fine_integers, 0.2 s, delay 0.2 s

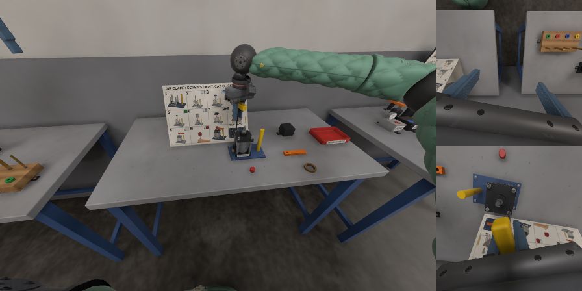R 709 -12 196, 0 1 -100, -60 80 0, 17. L 546 656 448, 0 0 -100, 0 100 0, 110. Base. Camera 145 13 502, 76 8 -65, 10 -99 0
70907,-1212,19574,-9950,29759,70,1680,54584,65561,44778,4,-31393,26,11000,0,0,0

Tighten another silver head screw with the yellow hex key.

70920,-1311,19445,3563,31180,-3,80,54569,65551,44791,5,-31403,10,11000,-3,-3,0
